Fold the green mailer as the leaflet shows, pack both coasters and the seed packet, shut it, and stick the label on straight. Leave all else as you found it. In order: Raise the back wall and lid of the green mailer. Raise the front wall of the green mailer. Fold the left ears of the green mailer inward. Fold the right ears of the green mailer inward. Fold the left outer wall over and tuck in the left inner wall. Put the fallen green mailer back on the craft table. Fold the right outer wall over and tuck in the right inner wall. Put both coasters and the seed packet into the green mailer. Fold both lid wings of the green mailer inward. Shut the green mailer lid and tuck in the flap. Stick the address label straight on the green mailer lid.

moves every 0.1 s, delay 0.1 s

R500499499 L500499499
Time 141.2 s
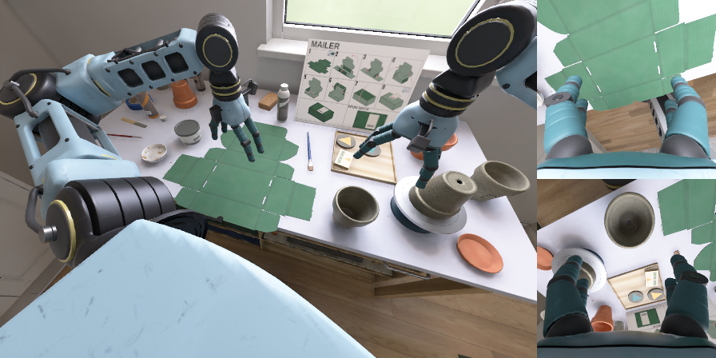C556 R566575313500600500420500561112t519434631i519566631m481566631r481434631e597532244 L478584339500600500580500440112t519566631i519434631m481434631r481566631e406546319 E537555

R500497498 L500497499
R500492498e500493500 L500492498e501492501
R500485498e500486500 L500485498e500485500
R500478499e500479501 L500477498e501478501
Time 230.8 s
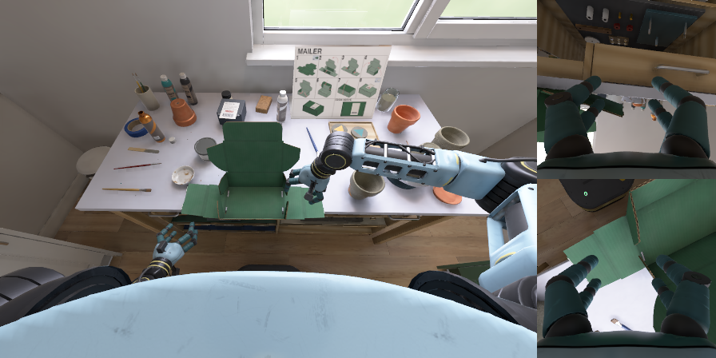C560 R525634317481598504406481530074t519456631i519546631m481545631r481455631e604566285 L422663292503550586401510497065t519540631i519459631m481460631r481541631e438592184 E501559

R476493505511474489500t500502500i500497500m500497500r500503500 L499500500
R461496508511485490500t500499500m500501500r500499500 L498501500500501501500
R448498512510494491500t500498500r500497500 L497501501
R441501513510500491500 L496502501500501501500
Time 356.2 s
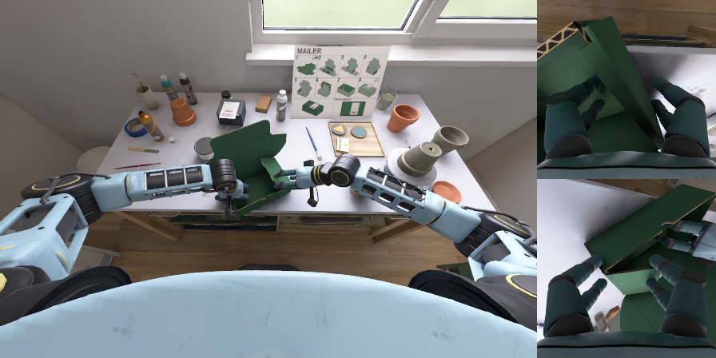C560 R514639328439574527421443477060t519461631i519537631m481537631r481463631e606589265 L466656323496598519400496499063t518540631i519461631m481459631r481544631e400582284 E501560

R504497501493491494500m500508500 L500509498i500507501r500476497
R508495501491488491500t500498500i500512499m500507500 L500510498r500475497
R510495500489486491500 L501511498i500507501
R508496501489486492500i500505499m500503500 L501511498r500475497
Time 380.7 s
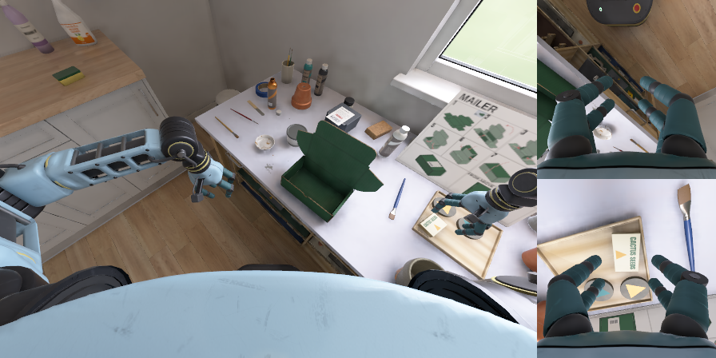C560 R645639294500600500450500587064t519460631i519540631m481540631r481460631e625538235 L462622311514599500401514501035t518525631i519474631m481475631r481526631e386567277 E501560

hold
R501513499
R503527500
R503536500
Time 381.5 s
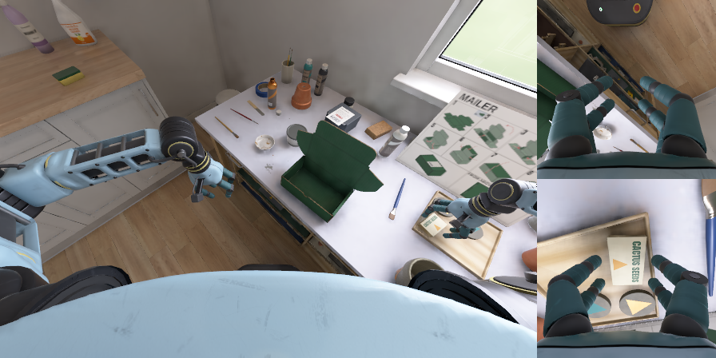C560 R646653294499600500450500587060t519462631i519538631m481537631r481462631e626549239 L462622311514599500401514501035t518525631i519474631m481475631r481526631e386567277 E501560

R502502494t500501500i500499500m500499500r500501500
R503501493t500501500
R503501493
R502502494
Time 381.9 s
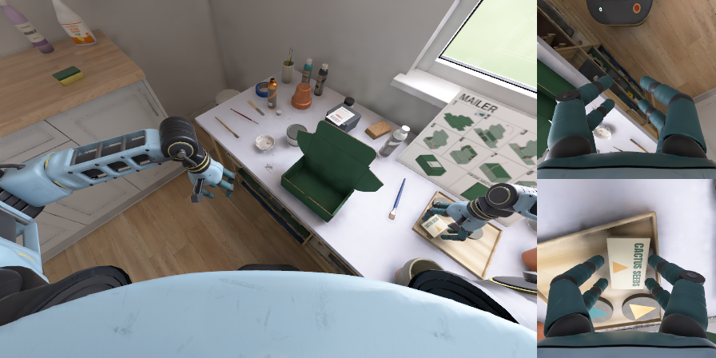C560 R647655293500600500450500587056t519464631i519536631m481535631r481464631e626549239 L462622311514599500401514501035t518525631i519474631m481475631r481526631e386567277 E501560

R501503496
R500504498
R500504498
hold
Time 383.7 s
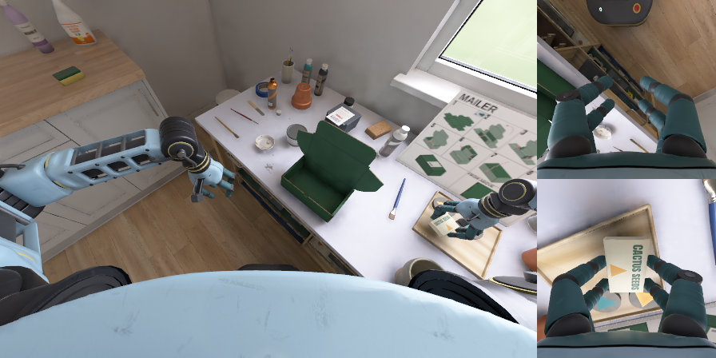C560 R650648294500600500466500594047t519469630i519532631m481531631r481468631e626546238 L462622312514599500401514501035t518525631i519474631m481475631r481526631e386567277 E501560

R509499512500524500500
R506499507500517500500
hold
hold
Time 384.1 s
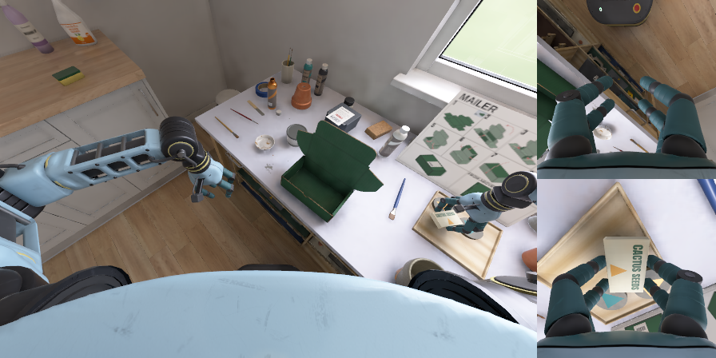C560 R652648297499600500488500599047t519469630i519532631m481531631r481468631e626550239 L462622311514599500401514501035t518525631i519474631m481475631r481526631e386567277 E501560

hold
hold
R504500505500511499500
R508501511500522500500
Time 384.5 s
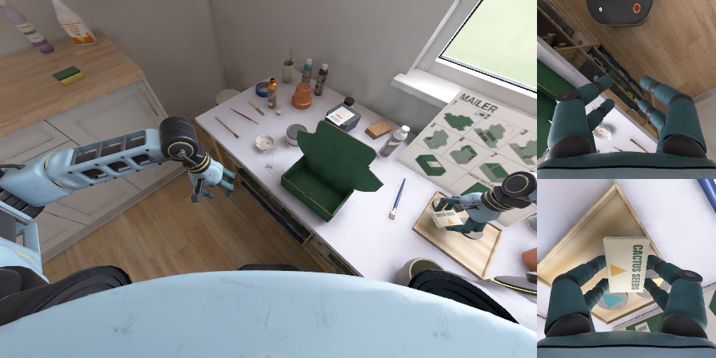C560 R653648298500600500491500600047t519469630i519532631m481531631r481468631e626550240 L462622311514599500401514501035t518525631i519474631m481475631r481526631e386567277 E501560

R511501514500529500500
R511501515500531500500
R511501515500532499500
R511501514500532499500
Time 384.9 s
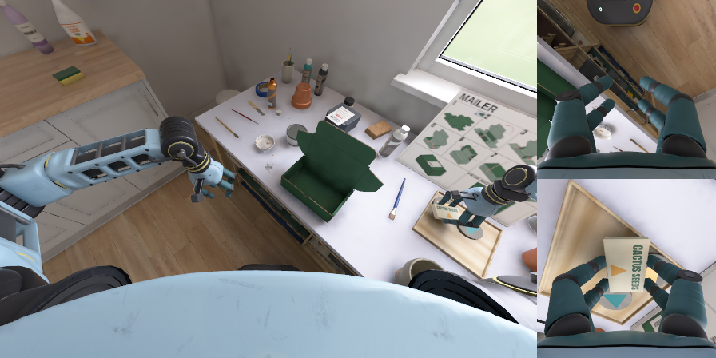C560 R657649303499600500529501596047t519469630i519532631m481531631r481468631e625558244 L462622311514599500401514501035t518525631i519474631m481475631r481526631e386567277 E501560

R511501514500531499500
R511502514500530499500
R510506514501528499500
R508511512501524499500
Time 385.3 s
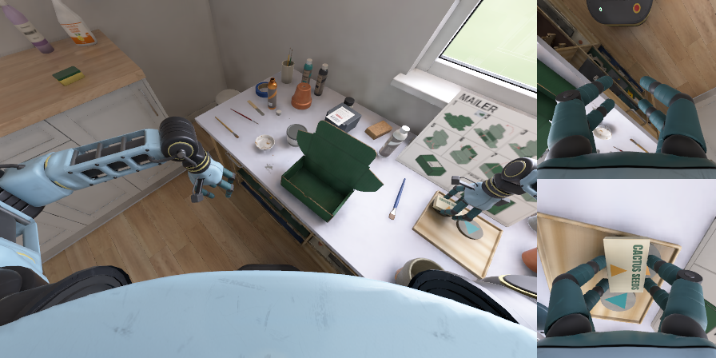C560 R661650308499600500563501578047t519469630i519532631m481531631r481468631e623566249 L462622311514599500401514501035t518525631i519474631m481475631r481526631e386567277 E501560

R505511507500515499500
R502508503t500506499i500490498m500490498r500510498
R501504500t500502500i500497500m500497500r500503500
Rt500499500i500501500m500501500r500499500
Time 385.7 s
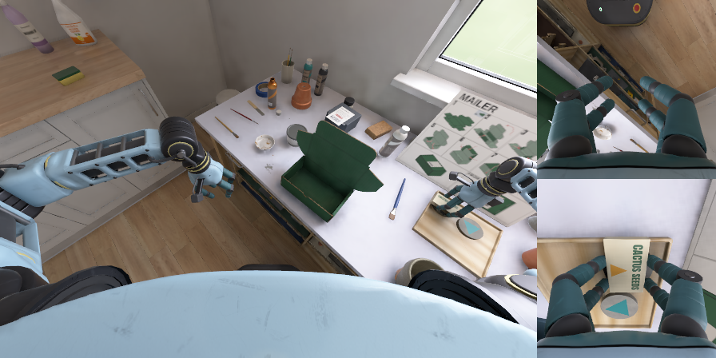C560 R663654310499600499573501568047t519468630i519532631m481531631r481468631e621570253 L462622311514599500401514501035t518525631i519474631m481475631r481526631e386567277 E501560

Rt500497500i500503500m500503500r500497500
Rt500495500i500505500m500505500r500495500
Rt500483500i500517500m500517500r500484500
Rt500485500i500520500r500486500
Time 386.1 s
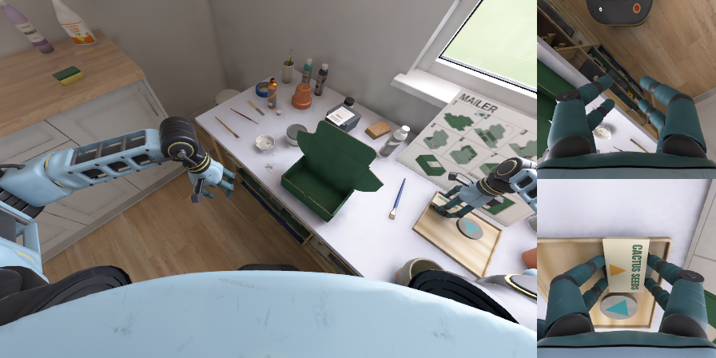C560 R663654311500600500573500569060t519461631i519537631m481537631r481462631e621570254 L462622311514599500401514501035t518525631i519474631m481475631r481526631e386567277 E501560

Rt500490500i500513500m500511500r500490500
Rt500498500i500504500
Ri500499500
hold
hold
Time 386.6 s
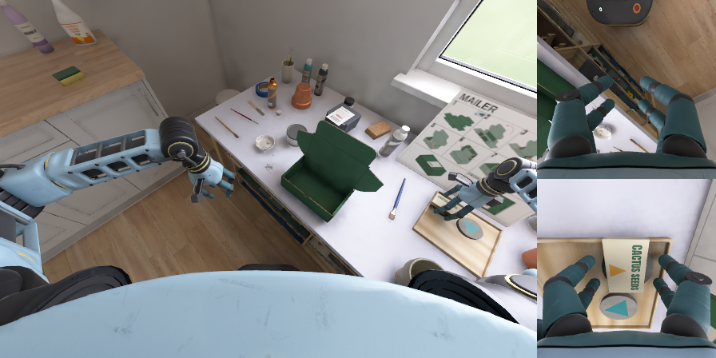C560 R663654310500600499573501569081t519452631i519549631m481548631r481452631e621570254 L462622311514599500401514501035t518525631i519474631m481475631r481526631e386567277 E501560

Rt500503500i500496500m500498500r500502500
R498500499t500504500i500494500m500494500r500505500
R497502498t500504500i500496500m500496500r500504500
R496502496t500504500i500496500m500496500r500505500
R496501495t500508500i500490500m500490500r500510500
R495500495t500501500i500499500m500499500r500501500
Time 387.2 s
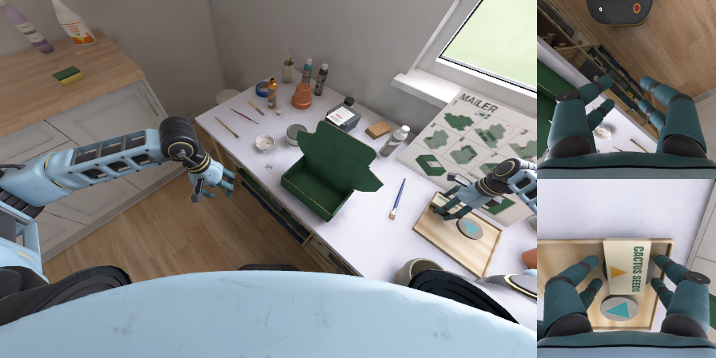C560 R662655310500600500573500569071t519457631i519544631m481544631r481457631e621570252 L462622311514599500401514501035t518525631i519474631m481475631r481526631e386567277 E501560

R495500496m500501500r500498500
R496501496i500504500m500504500
R497503497t500498500m500503500
R498504498m500502500
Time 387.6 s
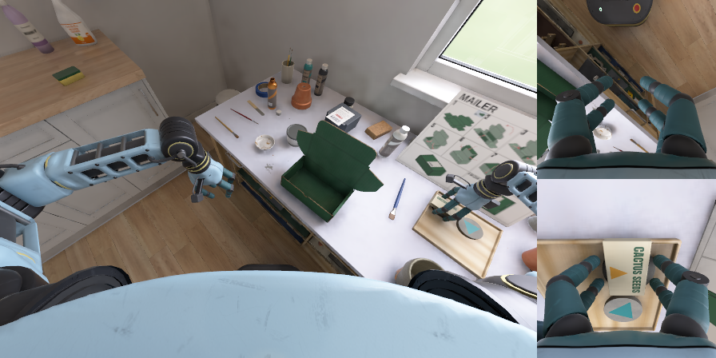C560 R661655309500600500573500569070t519457631i519544631m481543631r481457631e622569251 L462622311514599500401514501035t518525631i519474631m481475631r481526631e386567277 E501560

R498504498
R499502499
Rt500505500i500501500m500496500r500505500
Ri500501500m500495500
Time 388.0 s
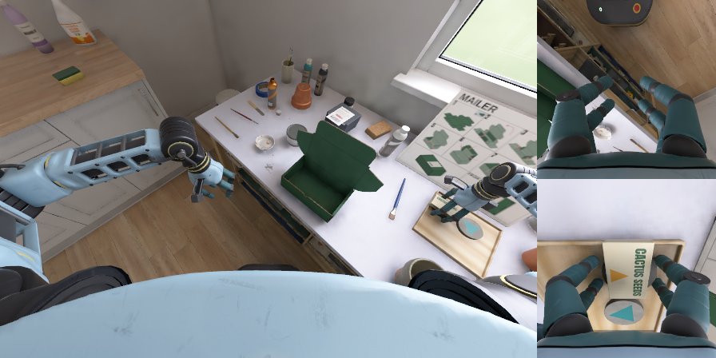C560 R661657309500600500573500569072t519457631i519545631m481545631r481457631e622570251 L462622311514599500401514501035t518525631i519474631m481475631r481526631e386567277 E501560

Rt500505500i500499500
Rt500505500i500499500m500501500r500505500
Rt500505500r500505500
Rt500501500r500505500
Rt500499500r500505500
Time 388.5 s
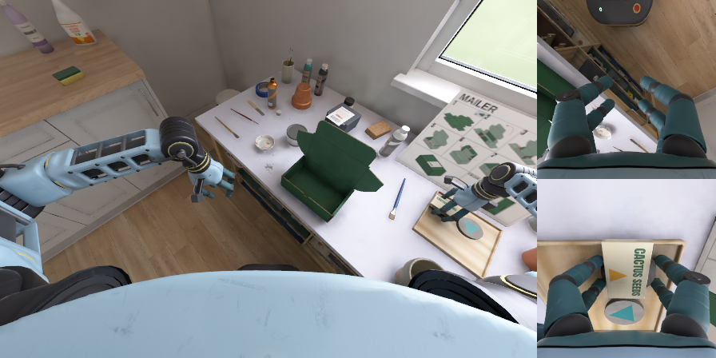C560 R661657309500600500573500569065t519463631i519545631m481544631r481463631e622570252 L462622311514599500401514501035t518525631i519474631m481475631r481526631e386567277 E501560

Rr500505500
hold
Rt500502500i500497500m500497500r500503500
Rt500506500i500491500m500491500r500508499
Rt500509499i500486500m500486500r500513498
Rt500509499i500485500m500485500r500515498
R499496499m500486499
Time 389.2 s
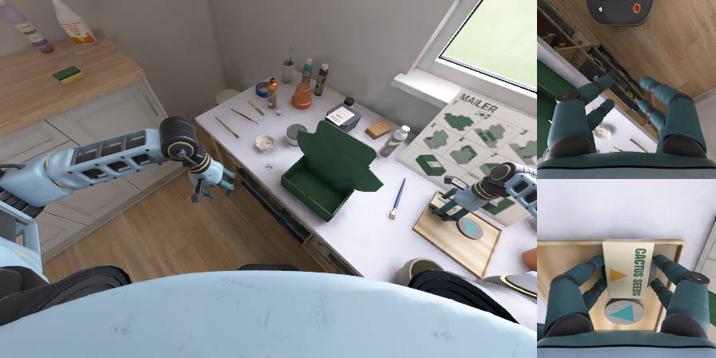C560 R661657309500600500573500569061t519465631i519543631m481542631r481465631e622570252 L462622311514599500401514501035t518525631i519474631m481475631r481526631e386567277 E501560

R500490498
R504479493r500513498
R507472488
R506476489
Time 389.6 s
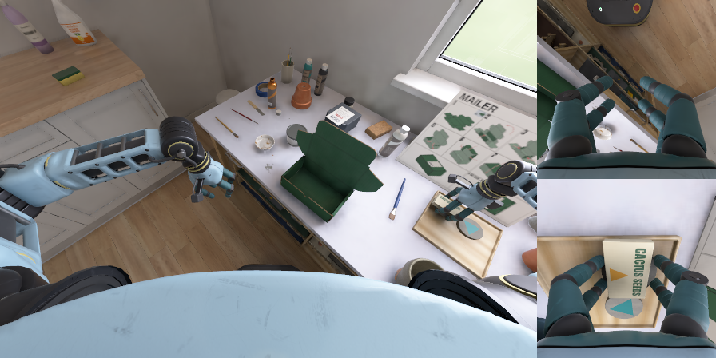C560 R662651307500600500573500569061t519465631i519542631m481542631r481465631e623565248 L462622311514599500401514501035t518525631i519474631m481475631r481526631e386567277 E501560

hold
hold
hold
hold
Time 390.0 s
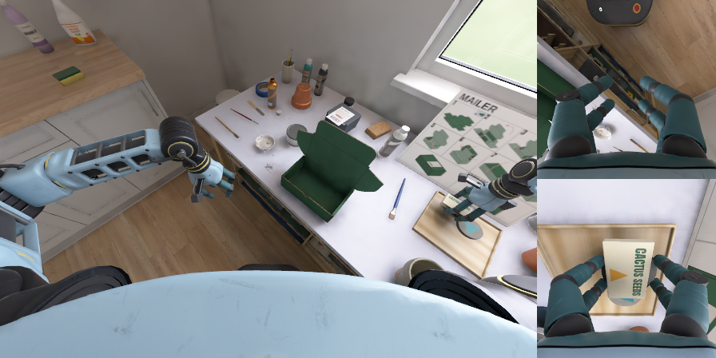C560 R663648306500600500573500569061t519465631i519542631m481542631r481465631e624563247 L462622311514599500401514501035t518525631i519474631m481475631r481526631e386567277 E501560

R507500488
R515501478
R522501471
R522502470
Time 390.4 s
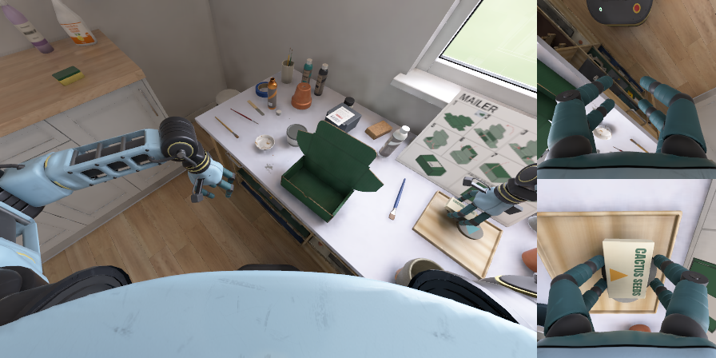C560 R668649300500600500573500569061t519465631i519542631m481542631r481465631e624562245 L462622311514599500401514501035t518525631i519474631m481475631r481526631e386567277 E501560

R520507472
R517511476
R510511485
R504509492t500506500i500490500m500490500r500510499
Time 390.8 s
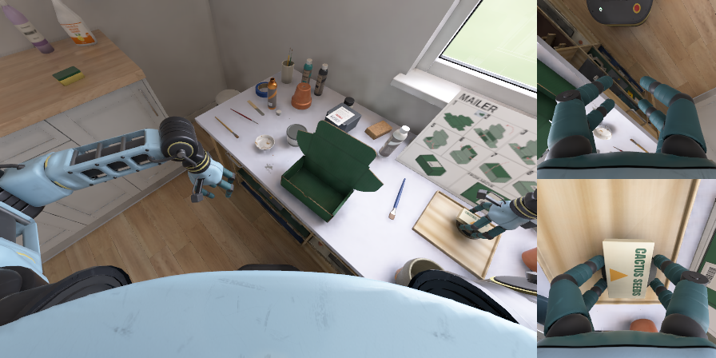C560 R674653292499600500573501569061t519465631i519542631m481542631r481465631e624563245 L462622311514599500401514501035t518525631i519474631m481475631r481526631e386567277 E501560

Rt500502500i500497500m500497500r500503500
Rt500499500i500501500m500501500r500499500
Rt500497500i500503500m500503500r500497500
Rt500495500i500505500m500505500r500495500
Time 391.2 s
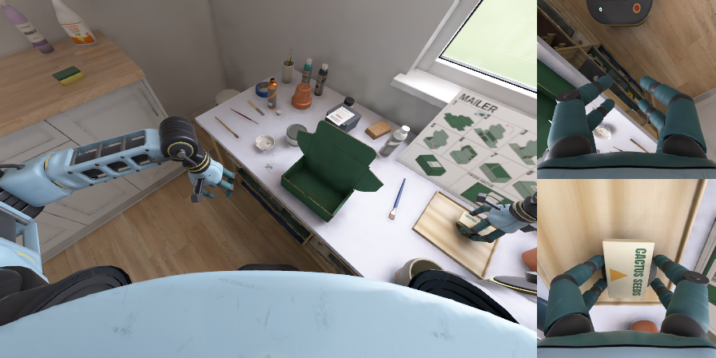C560 R675654291500600500573500569065t519463631i519544631m481544631r481463631e624564245 L462622311514599500401514501035t518525631i519474631m481475631r481526631e386567277 E501560

Rt500486500i500511500m500510500r500486500
Rt500489500i500509500m500508500r500489500
Rt500493500i500502500m500502500
Rt500499500i500496500m500497500
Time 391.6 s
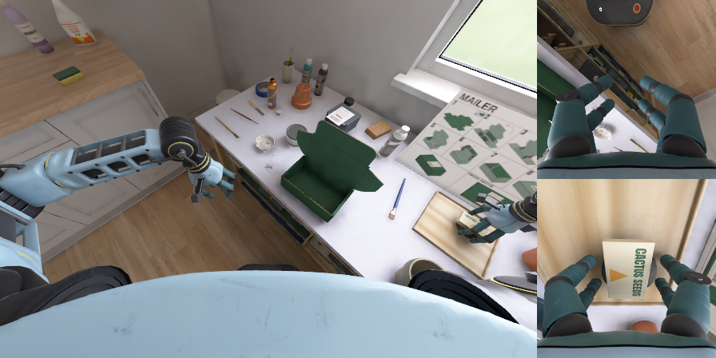C560 R675654291500600500573500569085t519452631i519553632m481551631r481452631e624564245 L462622311514599500401514501035t518525631i519474631m481475631r481526631e386567277 E501560

hold
Rm500498500
R499502499
R499505499
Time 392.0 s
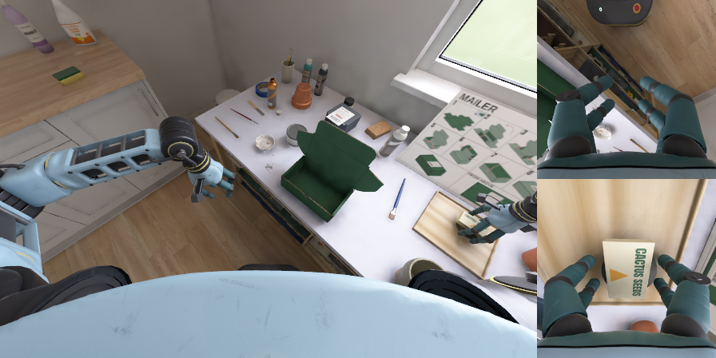C560 R675654291500600500573501569081t519452631i519548632m481549631r481452631e624565245 L462622311514599500401514501035t518525631i519474631m481475631r481526631e386567277 E501560

R499507499
R499507499
hold
Rt500504500i500496500m500496500r500505500
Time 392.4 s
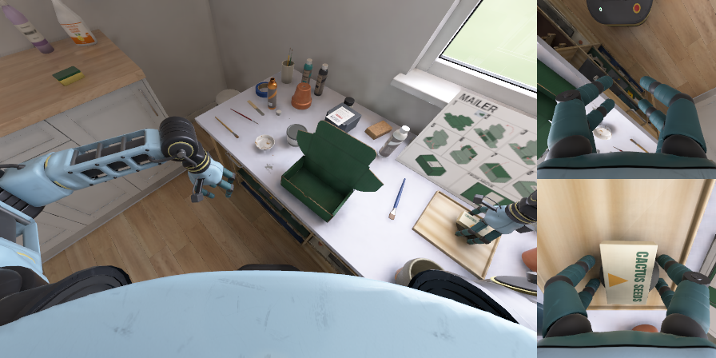C560 R675657291500600500573500569080t519452631i519548631m481549631r481452631e623567246 L462622311514599500401514501035t518525631i519474631m481475631r481526631e386567277 E501560

hold
Rt500504500m500496500
Rt500504500i500496500m500495500r500505500
Rt500505500i500496500r500505500
Ri500495500m500495500r500505500
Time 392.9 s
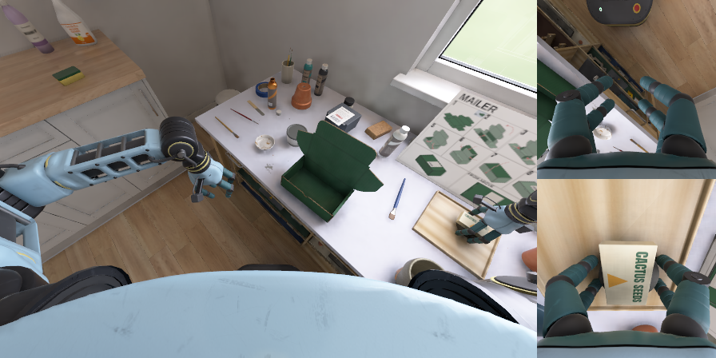C560 R675657291500600500573500569073t519456631i519546631m481545631r481457631e623567246 L462622311514599500401514501035t518525631i519474631m481475631r481526631e386567277 E501560

Rt500505500i500495500m500500499r500505500
Rt500505500i500495500m500501500r500505500
Rt500505500i500495500m500501500r500505500
Rt500505500i500499500r500500499
Rt500505500i500501500r500499500
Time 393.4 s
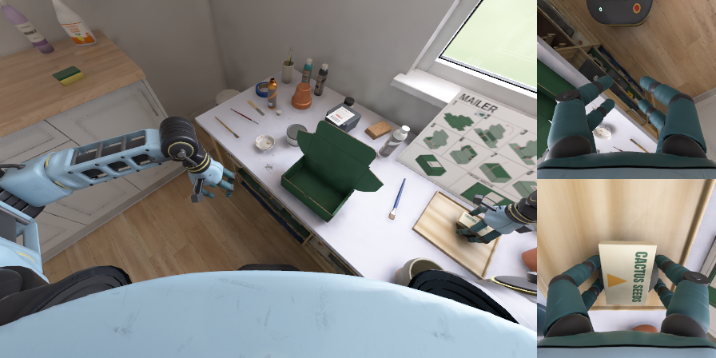C560 R675657291500600500573500569064t519463631i519543631m481545631r481462631e623567246 L462622312514599500401514501035t518525631i519474631m481475631r481526631e386567277 E501560

Rt500501500i500499500m500498500r500501500
Rt500504499i500492500m500492500r500507500
Rt500507499i500486499m500487500r500513499
Rt500509499i500483499m500485500r500515498
R499496499i500485499
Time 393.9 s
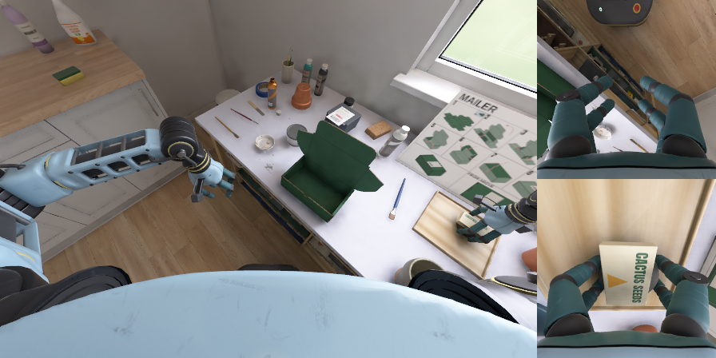C560 R675657291500600500573500569059t519465631i519540631m481543631r481463631e623567246 L462622311514599500401514501035t518525631i519474631m481475631r481526631e386567277 E501560

R498488499r500515498
R496469496
R491451493501499500500
R477448490501493500500
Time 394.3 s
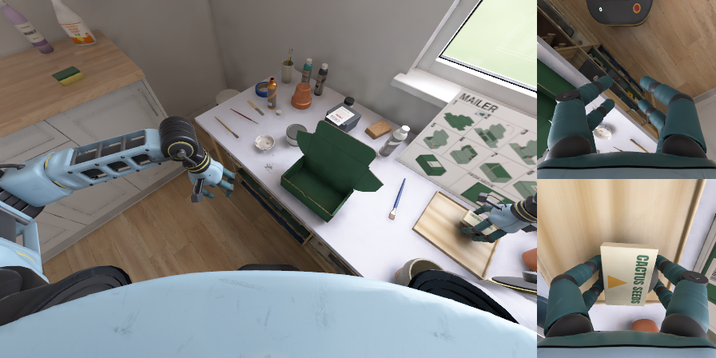C560 R673648290500600500573500569059t519465631i519540631m481542631r481463631e625557242 L462622311514599500401514501035t518525631i519474631m481475631r481526631e385567277 E501560

R461458490500486500500e501435482
R447473492499479501500
R439485495499473502500
R435491497500469502500
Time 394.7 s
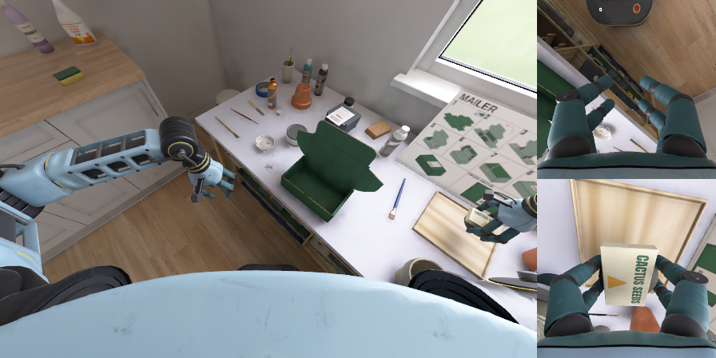C560 R658637288501600500555500584058t519465631i519540631m481542631r481463631e625536236 L462622311514599500401514501035t518525631i519474631m481475631r481526631e386567277 E501560

R434493498500468501500
R434493498500468501500
R434493499500468501500
R433493499500467501500
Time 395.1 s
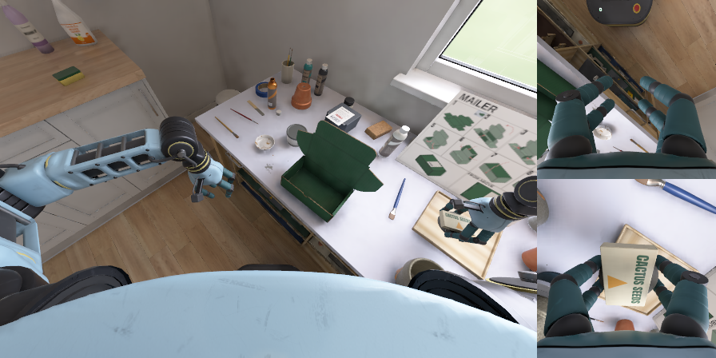C560 R634635288501600500517500598058t519465631i519540631m481542631r481463631e622527234 L462622311514599500401514501035t518525631i519474631m481475631r481526631e386567277 E501560

R433493499500467501500
R433493499500467501500
R434493499500468501500
R434494500500468501500
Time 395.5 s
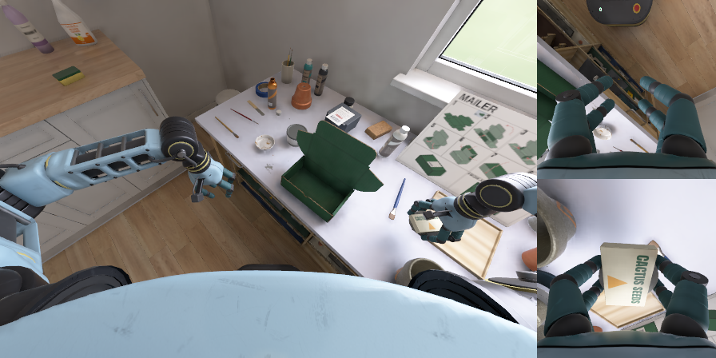C560 R610633288501600500477500597058t519465631i519540631m481542631r481463631e622524235 L462622311514599500401514501035t518525631i519474631m481475631r481526631e386567277 E501560

R438494499500469501500
R457495499500479501500
R479497499500490501500
hold
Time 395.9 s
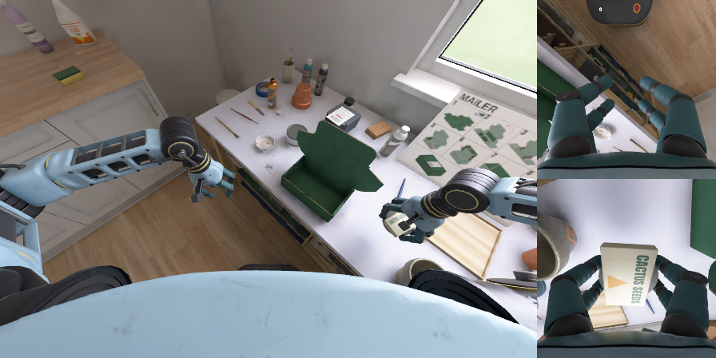C560 R594632288501600500450500587058t519465631i519540631m481542631r481463631e623528237 L462622311514599500401514501035t518525631i519474631m481475631r481526631e386567277 E501560

hold
hold
hold
hold
R499499500 B500500499
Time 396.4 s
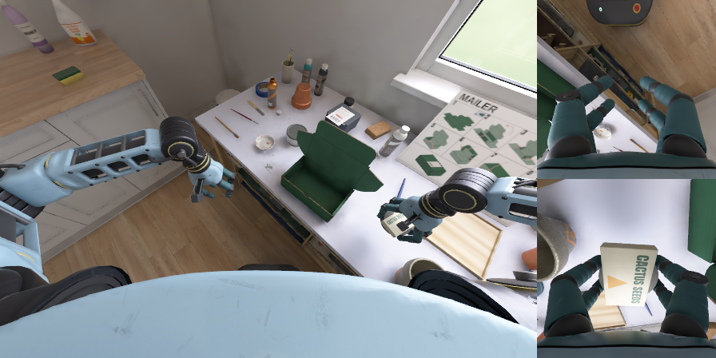C560 R594632288500600500450500587058t519465631i519540631m481542631r481463631e623528237 L462622311514599500401514501035t518525631i519474631m481475631r481526631e386567277 E501560

R499499501500499500500 B500501498
R499499501 B501502496
R499498502500499500500 B501502495
R499498503500499500500 B501502494
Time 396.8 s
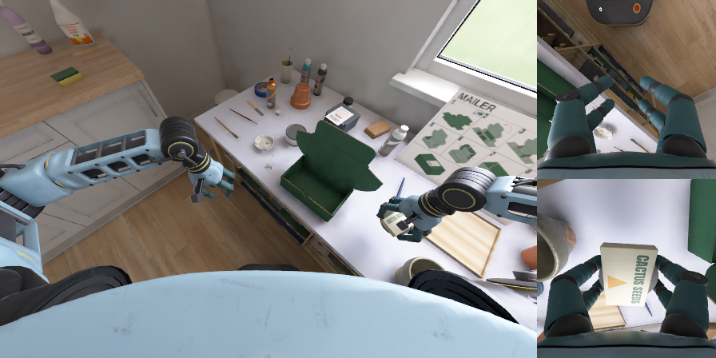C560 R594632288500600500449500586058t519465631i519540631m481542631r481463631e623529237 L462622311514599500401514501035t518525631i519474631m481475631r481526631e386567277 E501560

R499499503500498500500 B501503494
R499499503 B501504492
R499499504501498500500 B501504491
R498498505501498500500 B502504490
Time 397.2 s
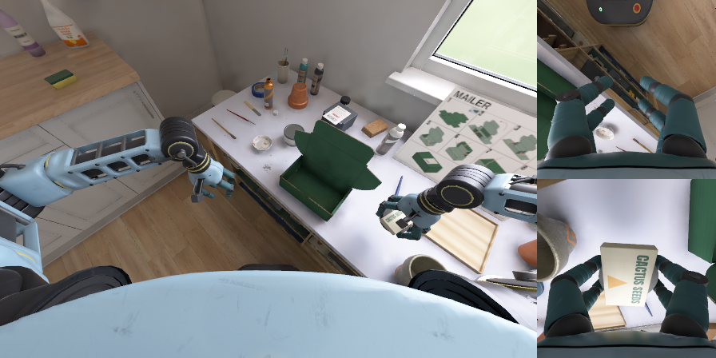C560 R593632290500600500447500585058t519465631i519540631m481542631r481463631e624530237 L462622311514599500401514501035t518525631i519474631m481475631r481526631e386567277 E501560

R498499506500497500500 B502504489
R498499507500497500500 B502505487
R498499507500497500500 B502506487
R498498507501496499500 B502506486
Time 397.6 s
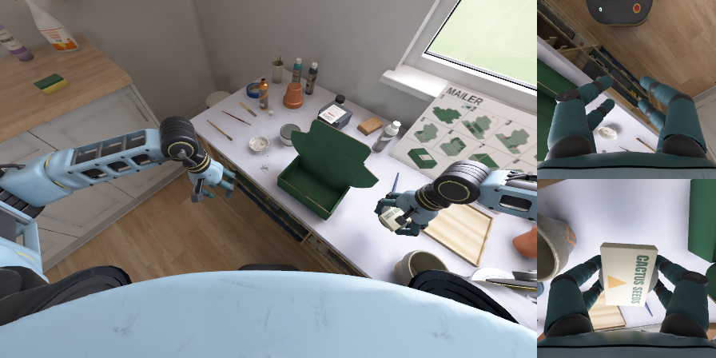C560 R593632293499600499444500583058t519465631i519540631m481542631r481463631e624533238 L462622311514599500401514501035t518525631i519474631m481475631r481526631e386567277 E501560

R497498508501496499500 B502506485
R497499508500496500500 B503507484
R497499509500496500500 B503507483
R496499510500496500500 B503507482
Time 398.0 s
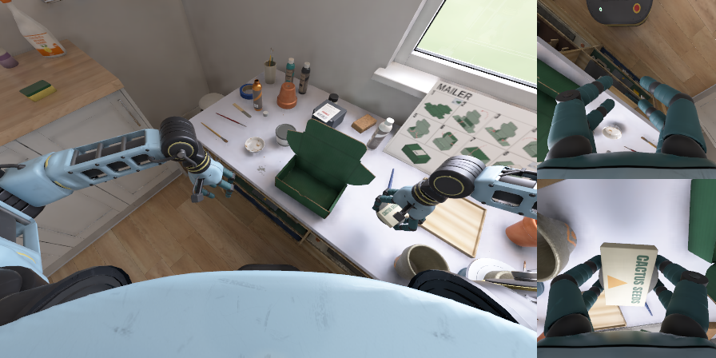C560 R592632296500600499440500580058t519465631i519540631m481542631r481463631e625538239 L462622311514599500401514501035t518525631i519474631m481475631r481526631e386567277 E501560

R496499510501496500500 B503508481
R496499510501495500500 B503509480
R496498511501495500500 B503509480
R495498511500495500500 B503508480
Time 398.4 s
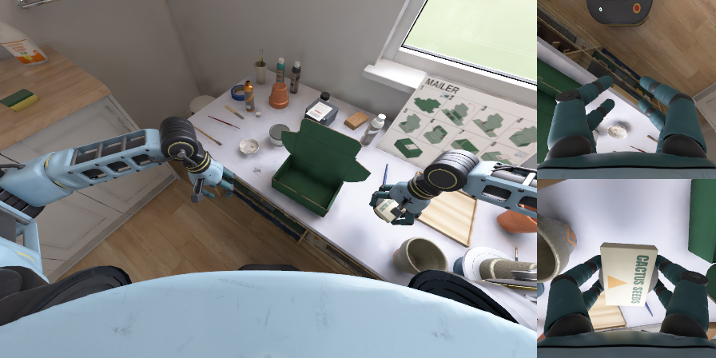C560 R591632300500600500435500576058t519465631i519540631m481542631r481463631e626544240 L462622311514599500401514501035t518525631i519474631m481475631r481526631e386567277 E501560

R495499512500495500500 B503508479
R496499512500495500500 B504509478
R495499512501495500500 B504510477
R494498512501495500500 B504510477
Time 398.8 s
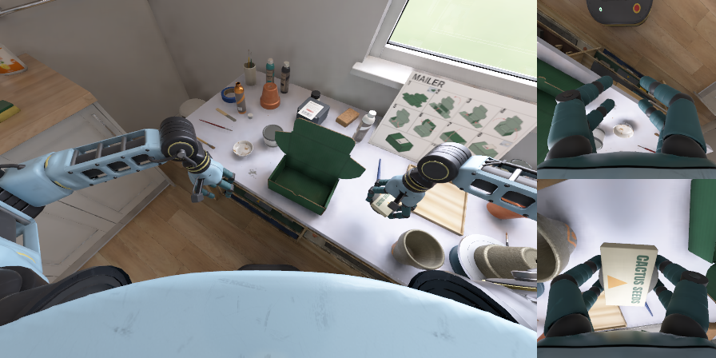C560 R590632305500600500431500572058t519465631i519540631m481542631r481463631e626553242 L462622311514599500401514501035t518525631i519474631m481475631r481526631e386567277 E501560

R493499512501494500500 B504510477
R494499512500494499500 B504510476
R493499513500494500500 B503510476
R493499512500494500500 B504510476
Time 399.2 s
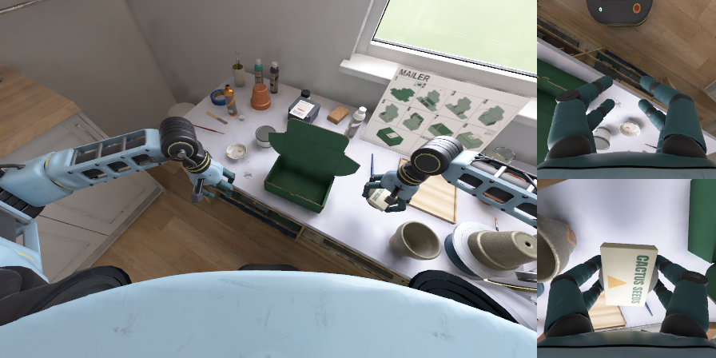C560 R588632309500600500426500567058t519465631i519540631m481542631r481463631e625562244 L462622311514599500401514501035t518525631i519474631m481475631r481526631e386567277 E501560

R492498512501494500500 B504510475
R492499512501494499500 B504510475
R492499512501494500500e491523510 B504510475
R492498512500494500500e490523512 B504510475
